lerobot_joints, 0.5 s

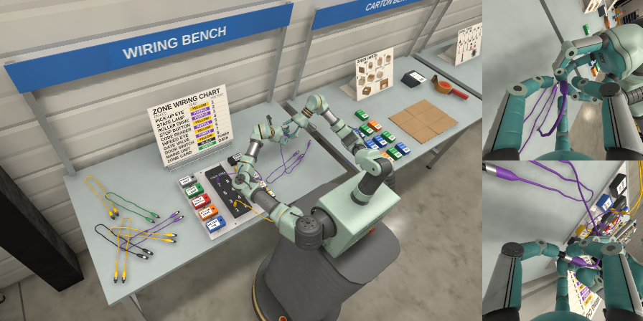R joints 61 36 -35 77 -130 122 81, 573 -196 148, 0 64 -77, 0 77 64, 13, tips 0 -15 131, 13 7 131, -13 7 131. L joints 71 7 -62 72 -106 69 -56, 574 -173 173, 3 -83 -56, 0 -56 83, 34, tips 0 25 147, 22 -13 147, -21 -13 146. Torso joints 373. Base. Camera -163 764 1332, 48 -42 -77, -58 -81 9
{"right_j1.pos": 61.2, "right_j2.pos": 35.6, "right_j3.pos": -34.6, "right_j4.pos": 77.0, "right_j5.pos": -129.7, "right_j6.pos": 121.8, "right_j7.pos": 81.2, "right_grip.pos": 9, "right_thumb_x.pos": 0.0, "right_thumb_y.pos": -14.5, "right_thumb_z.pos": 131.0, "right_index_x.pos": 12.9, "right_index_y.pos": 7.2, "right_index_z.pos": 131.1, "right_middle_x.pos": -13.2, "right_middle_y.pos": 7.0, "right_middle_z.pos": 131.1, "left_j1.pos": 70.7, "left_j2.pos": 6.9, "left_j3.pos": -61.7, "left_j4.pos": 72.3, "left_j5.pos": -105.9, "left_j6.pos": 69.4, "left_j7.pos": -56.1, "left_grip.pos": 24, "left_thumb_x.pos": 0.0, "left_thumb_y.pos": 25.0, "left_thumb_z.pos": 146.9, "left_index_x.pos": 22.0, "left_index_y.pos": -12.9, "left_index_z.pos": 146.6, "left_middle_x.pos": -21.3, "left_middle_y.pos": -12.7, "left_middle_z.pos": 146.4, "t1.pos": 373.2, "forward.pos": 0.0, "left.pos": 0.0, "turn_left.pos": 0.0}

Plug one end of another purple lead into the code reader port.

{"right_j1.pos": 61.1, "right_j2.pos": 35.6, "right_j3.pos": -34.6, "right_j4.pos": 77.0, "right_j5.pos": -129.7, "right_j6.pos": 121.8, "right_j7.pos": 81.2, "right_grip.pos": 0, "right_thumb_x.pos": 0.0, "right_thumb_y.pos": -8.9, "right_thumb_z.pos": 127.8, "right_index_x.pos": -1.1, "right_index_y.pos": 3.1, "right_index_z.pos": 122.0, "right_middle_x.pos": 0.3, "right_middle_y.pos": 1.9, "right_middle_z.pos": 121.6, "left_j1.pos": 70.7, "left_j2.pos": 6.9, "left_j3.pos": -61.7, "left_j4.pos": 72.3, "left_j5.pos": -105.9, "left_j6.pos": 69.3, "left_j7.pos": -56.1, "left_grip.pos": 13, "left_thumb_x.pos": 0.0, "left_thumb_y.pos": 14.4, "left_thumb_z.pos": 146.9, "left_index_x.pos": 15.5, "left_index_y.pos": -8.6, "left_index_z.pos": 146.6, "left_middle_x.pos": -14.8, "left_middle_y.pos": -8.4, "left_middle_z.pos": 146.5, "t1.pos": 373.2, "forward.pos": 0.0, "left.pos": -0.2, "turn_left.pos": 0.0}
